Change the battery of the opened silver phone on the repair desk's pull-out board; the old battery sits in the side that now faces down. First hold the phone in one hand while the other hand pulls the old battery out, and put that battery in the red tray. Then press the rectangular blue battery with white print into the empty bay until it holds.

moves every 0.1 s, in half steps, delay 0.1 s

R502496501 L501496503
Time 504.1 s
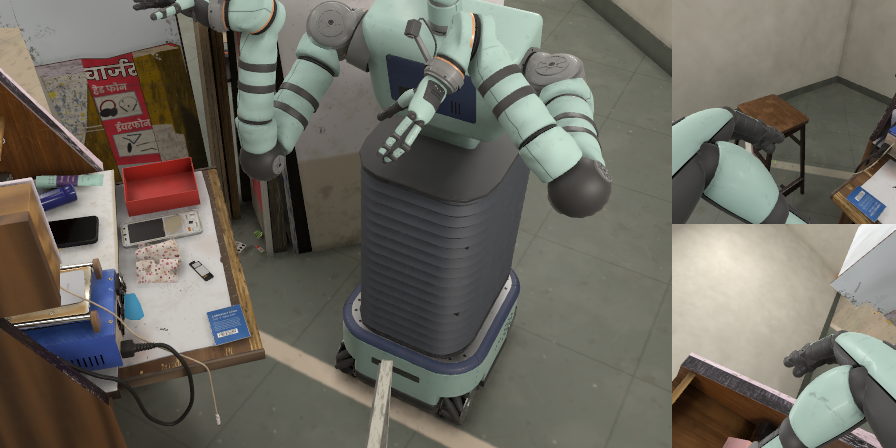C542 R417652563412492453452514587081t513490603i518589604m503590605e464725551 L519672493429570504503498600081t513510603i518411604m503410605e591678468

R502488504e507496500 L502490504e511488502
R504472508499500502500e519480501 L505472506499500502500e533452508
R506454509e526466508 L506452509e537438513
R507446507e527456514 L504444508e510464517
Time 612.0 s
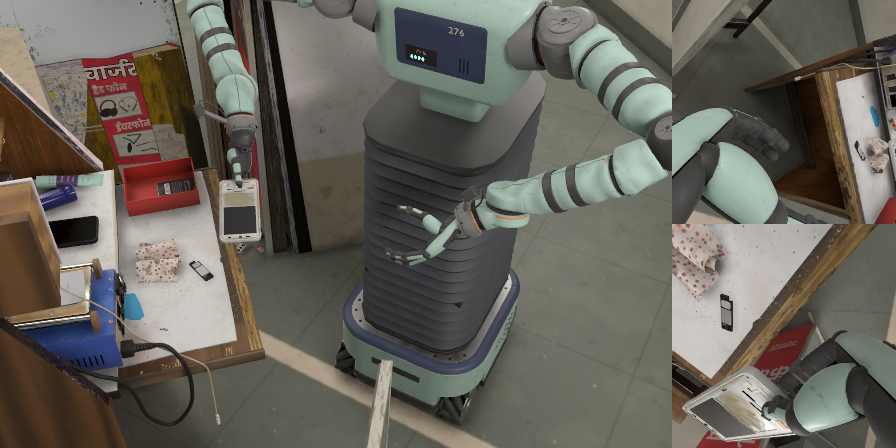C542 R453727532507498400503600498000t513535604i518542605m504544605e433667636 L527727497411504545527424559065t513500604i518422605m503421605e628665477

R502510514497548500500
R502512514497548500500
R504516516497546500500
R502516514499546501500
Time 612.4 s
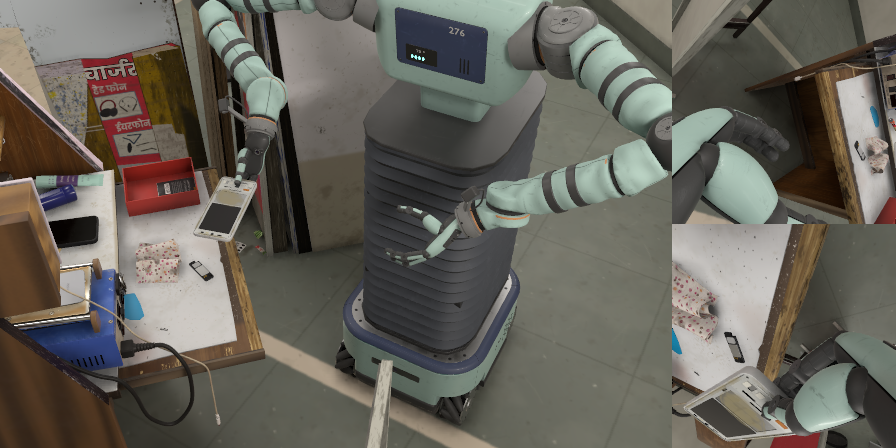C542 R452730536471496404503600495000t513535604i518542605m504543605e435681637 L527727497411504545527424559065t513500604i518422605m503421605e628665477

R504518513499546501500
R504522510497546500500
R502524511497546500500
R502522511499546501500
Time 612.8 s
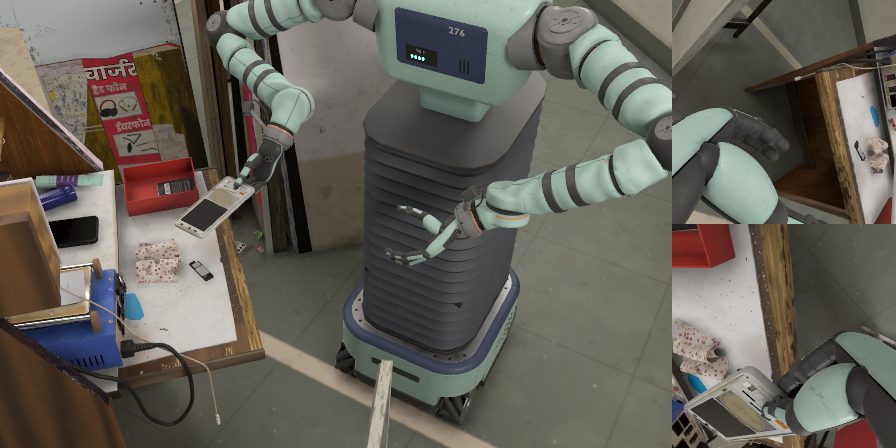C542 R451735539440495420501600494000t513535604i518542605m504543605e442702634 L527727497411504545527424559065t513500604i518422605m503421605e628665477

R502524511500548500500
R503524509500546500500
R503524509499546501500
R503522509499546501500
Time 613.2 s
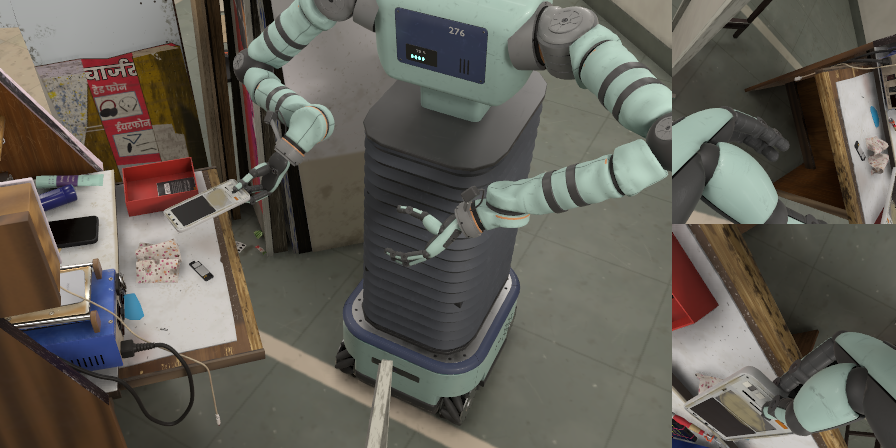C542 R450740543416496446499600494000t513535604i518542605m504543605e456722629 L527727497411504545527424559065t513500604i518422605m503421605e628665477

R503522509497542500500
R503512503499526501500
R503502500500510500500
hold
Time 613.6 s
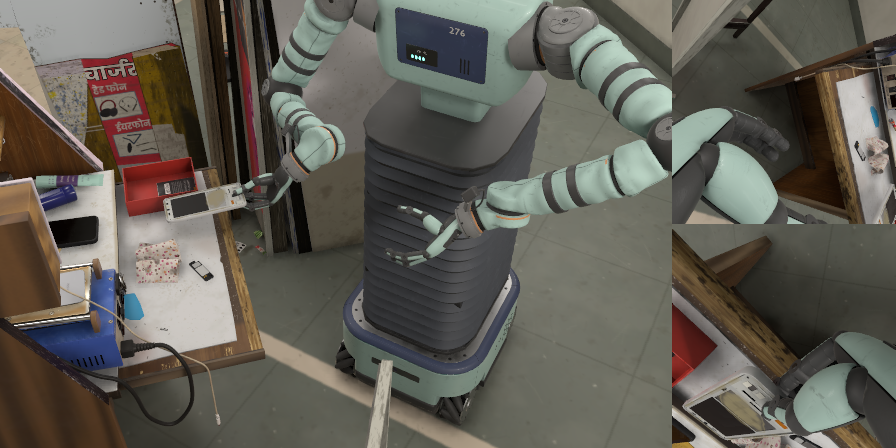C542 R450745545404495472497600493000t513535604i518542605m504543605e471733624 L527727497411504545527424559065t513500604i518422605m503421605e628665477

hold
hold
hold
R500496500
R499496499
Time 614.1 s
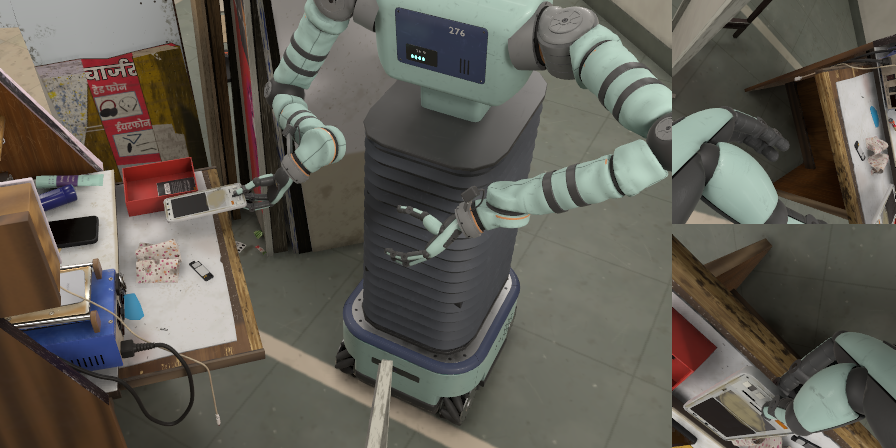C542 R450745545404496473497600493000t513535604i518542605m504543605e471733623 L527727497411504545527424559065t513500604i518422605m503421605e628665477

hold
hold
hold
R499522501500500503500
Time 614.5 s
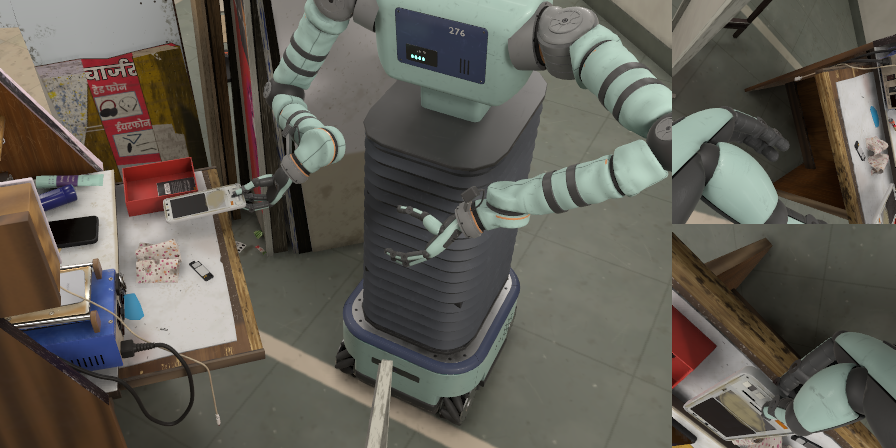C542 R450745545404496473497600493000t513535604i518542605m504543605e471733623 L527727497411504545527424559065t513500604i518422605m503421605e628665477

R496546501
R496548501500498503500
R496540501498498504500
R499528501498500504500
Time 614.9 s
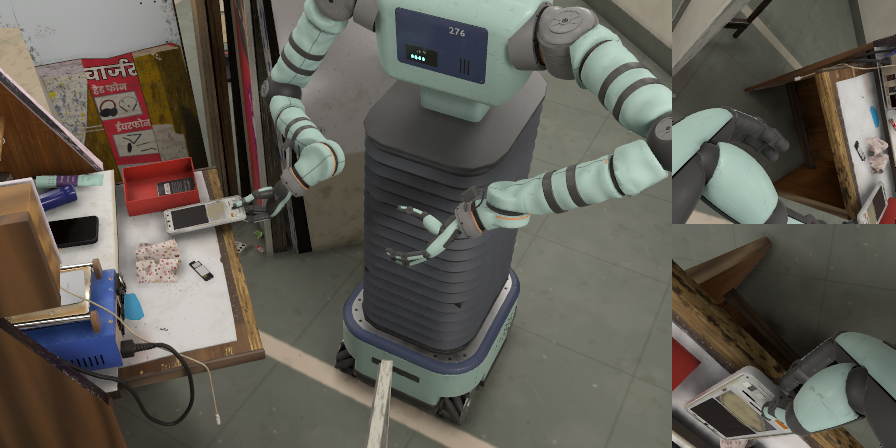C542 R449754545404493473495600493000t513535604i518542605m504543605e470733623 L527727497411504545527424559065t513500604i518422605m503421605e628665477

R501518501498500504500t506539473i496472482m501486492
R501508501t501515494i498490496m500495498
Rt500499500i500501500m500501500
Rt501499500
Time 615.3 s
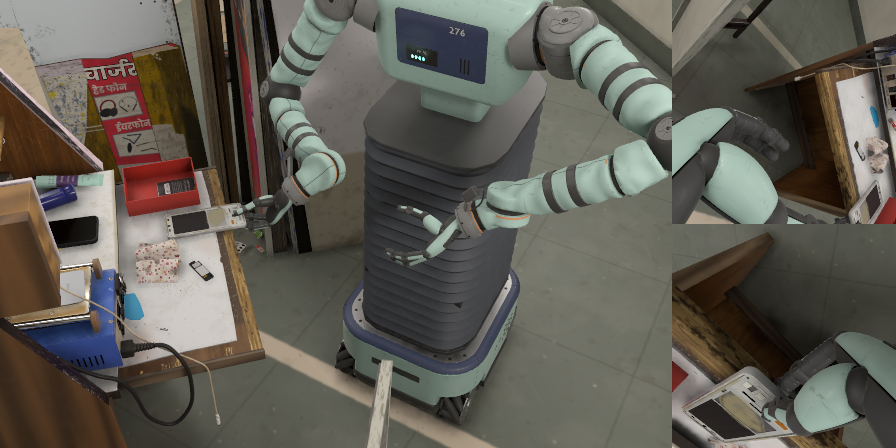C542 R449758545404491473493599492000t512534604i517543606m503544605e469732623 L527727497411504545527424559065t513500604i518422605m503421605e628665477

Rt501499500i501502500m500502500
Rt501499500i501502500m500503500
Rt501496499i500507499m500506500
Rt500490499i500512499m500511500
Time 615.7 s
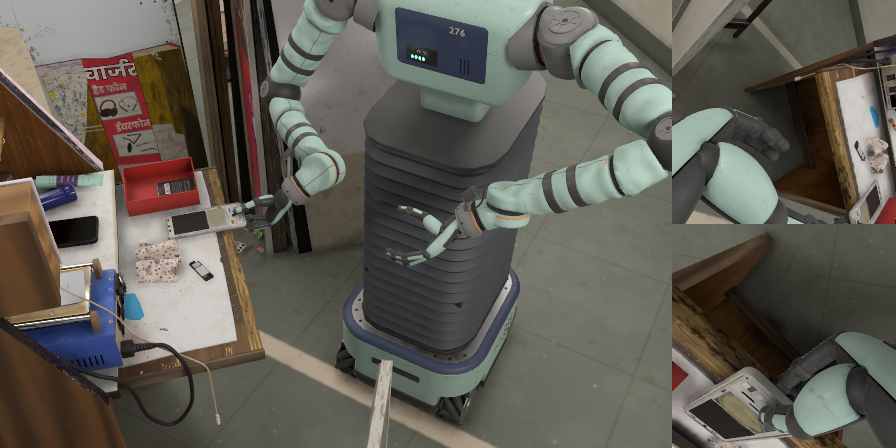C542 R449758545404491473493599492002t513531605i518545606m503546605e469732623 L527727497411504545527424559065t513500604i518422605m503421605e628665477

Rt500483499i500516500m500515500
Rt500488500m500511500
Rt500494501
hold
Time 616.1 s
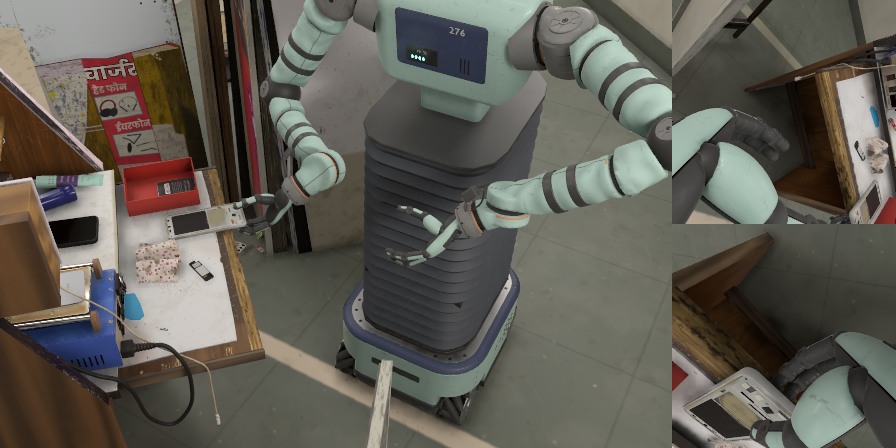C542 R449758545404491473493599492031t513517604i518560605m503560605e469732623 L527727497411504545527424559065t513500604i518422605m503421605e628665477

R506498503
R524500508
R541500514501500499500
R536496512505500490500
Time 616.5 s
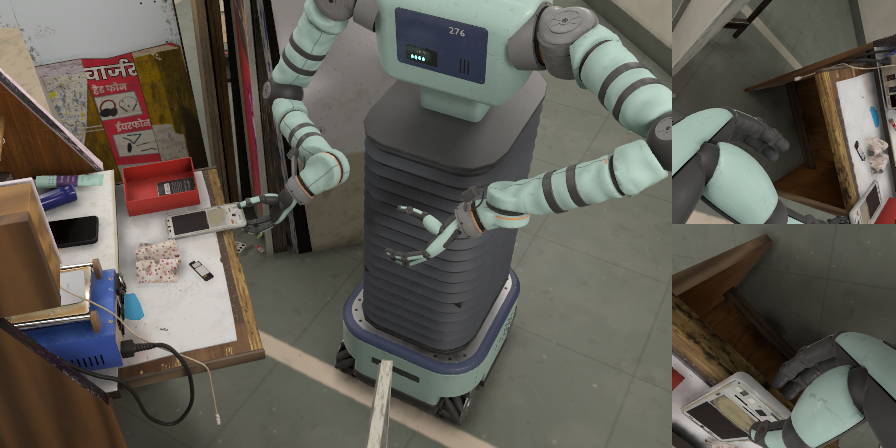C542 R452758546404491473493599492032t513517605i518561605m503561605e471733624 L527727497411504545527424559065t513500604i518422605m503421605e628665477

R521490508508500482500
R507486504509500475500
R500484503509500472500e503502497
R497482503509500472500e507504493
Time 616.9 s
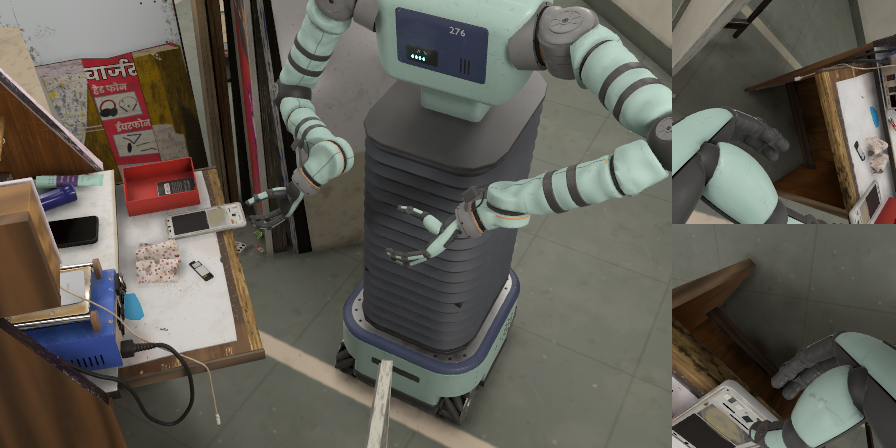C542 R456757547404508472508600498032t513517605i518561605m503561605e475735625 L527727497411504545527424559065t513500604i518422605m503421605e628665477

R496482501511500471500e516508491
R496482501511500471500
R496482501511502471500
R496482501511502471500
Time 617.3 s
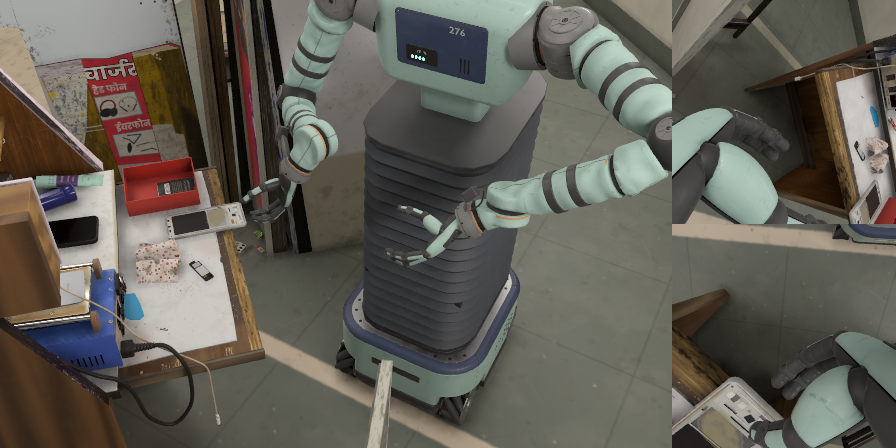C542 R455755547409531474531595506032t513517605i518561605m503561605e478736623 L527727497411504545527424559065t513500604i518422605m503421605e628665477

R496482501511500471500
R496482501509500472500
R497484500508500473500
R499490501506500483500
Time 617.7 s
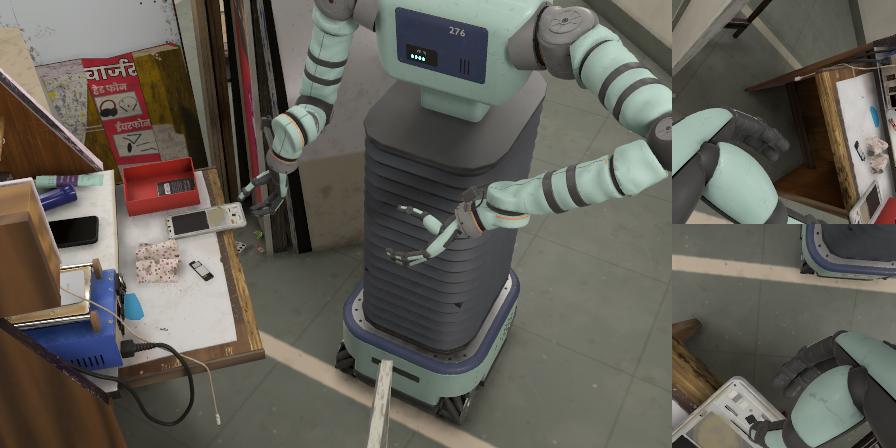C542 R455752547418553477551585513032t513517605i518561605m503561605e488740616 L527727497411504545527424559065t513500604i518422605m503421605e628665477

hold
hold
hold
hold
hold
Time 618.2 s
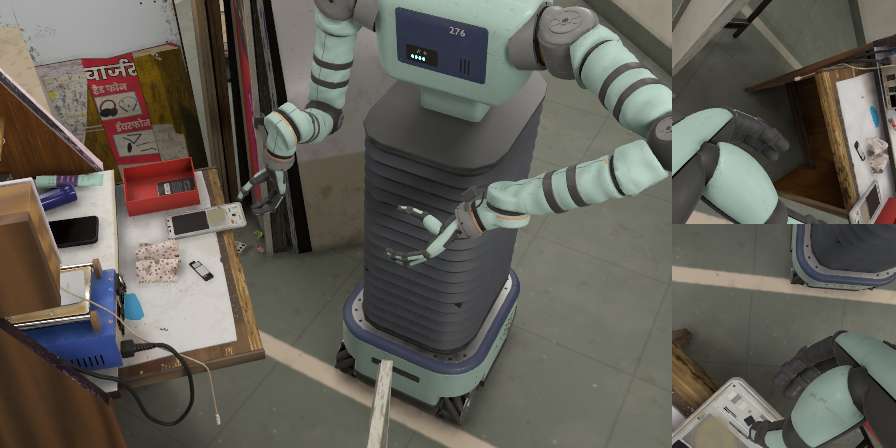C542 R455752547421557478555582515032t513517605i518561605m503561605e493741611 L527727497411504545527424559065t513500604i518422605m503421605e628665477

R500498503
hold
hold
hold
R490498498
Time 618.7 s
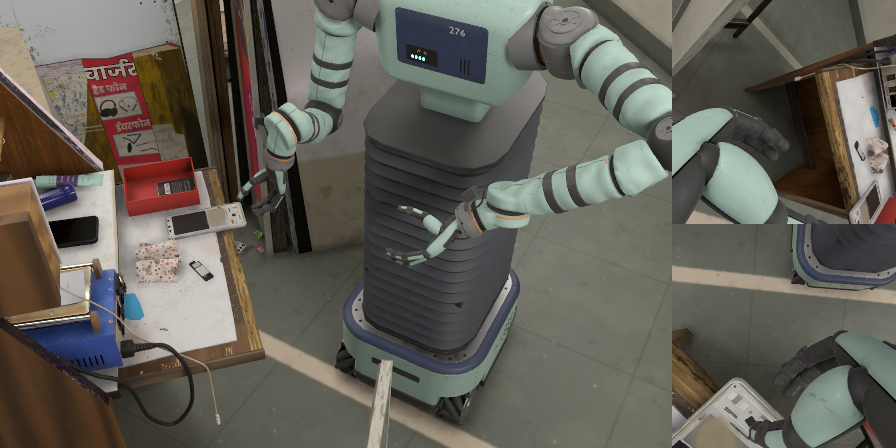C542 R454752547421557478555582515032t513517605i518561605m503561605e493741611 L527727497411504545527424559065t513500604i518422605m503421605e628665477

R478498494e463492496
R466496490e445488497
R458496490
R454498489
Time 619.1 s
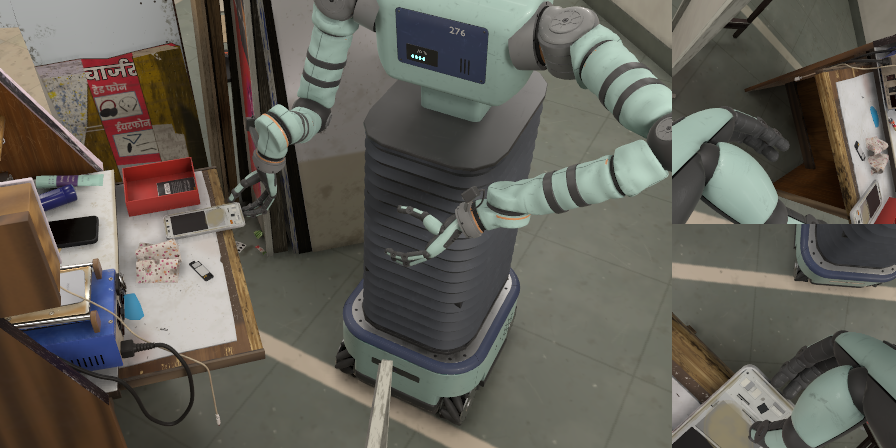C542 R449752545421557479555582515032t513517605i518561605m503561605e487740611 L527727497411504545527424559065t513500604i518422605m503421605e628665477

R451496489
R451496489
R451496489
R451496489
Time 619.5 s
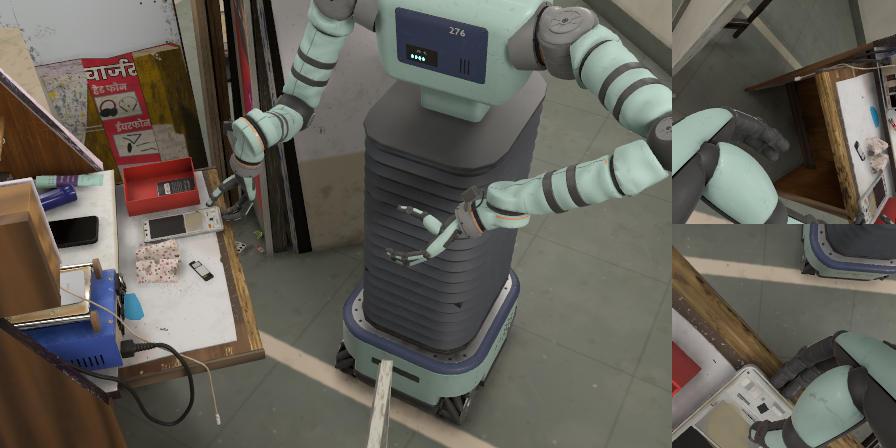C542 R438752542421557479555582515032t513517605i518561605m503561605e477737609 L527727497411504545527424559065t513500604i518422605m503421605e628665477

R454498489m500501501
R470498495
hold
hold
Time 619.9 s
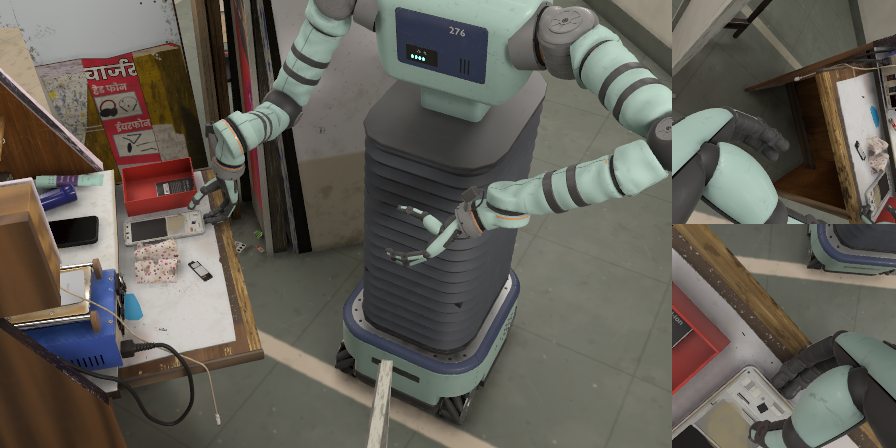C542 R430751540421558478556582515032t513517605i518561605m503562605e471734607 L527727497411504545527424559065t513500604i518422605m503421605e628665477

hold
R503496503
R517476506t500494500i500506500m500506500
R531452509t500489500i500511500m500512500
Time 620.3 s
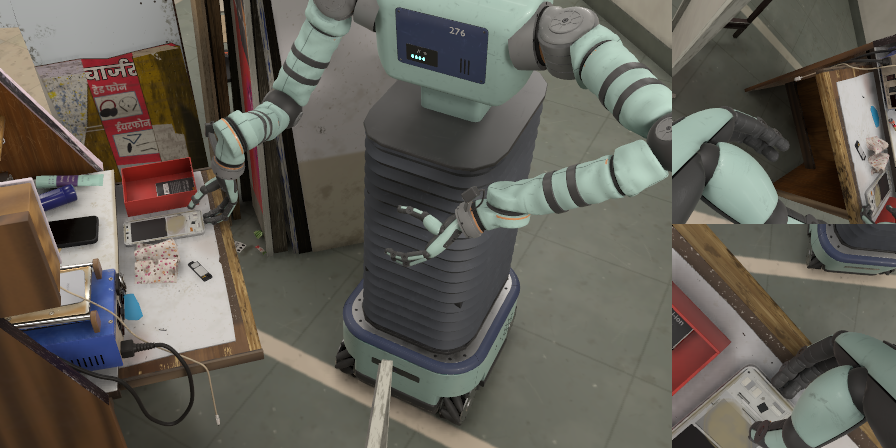C542 R431751541421558478556582515032t513517605i518562605m503562605e470734607 L527728497411504545527424559065t513500604i518422605m503421605e628665477

R532442508499500501500t500487500i500513500m500513500e529510470
R527444505e435468509
R522448506e369426536
R521446511e365402528
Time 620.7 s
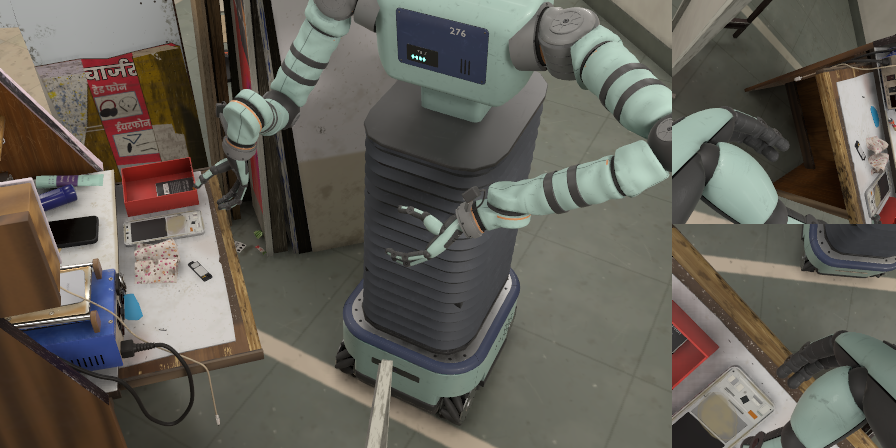C542 R437739541421556478555583514057t513505605i518574605m503575606e469733606 L527727497411504545527424559065t513500604i518422605m503421605e628665477

R531426512e364370510
R535420514e381356496
R522450512503500497500
R508482506
